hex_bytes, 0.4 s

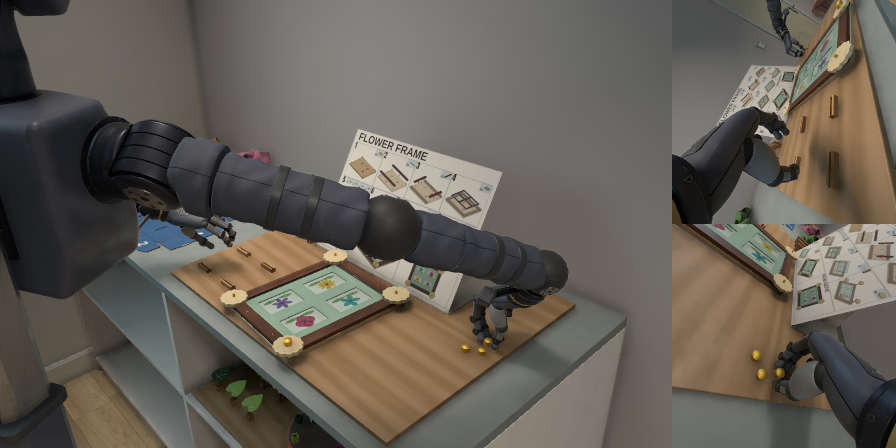R 259 721 943, 0 100 0, -43 0 90, 15, tips 15 31 125, 24 60 126, 6 61 125, -10 40 66, -22 39 60. L -309 672 1285, 50 82 28, -84 38 39, 48, tips 15 -15 124, 23 -78 125, 6 -79 125, -10 -40 66, -21 -39 60. Base. Camera 748, -2 44 90, 100 5 0

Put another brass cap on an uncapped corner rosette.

800800800800800800FFF80C81A7FF7F87DB7FA8007E57F98008008008008008008008008008008008007DA800800800800800800800800800800800800800800800800800800
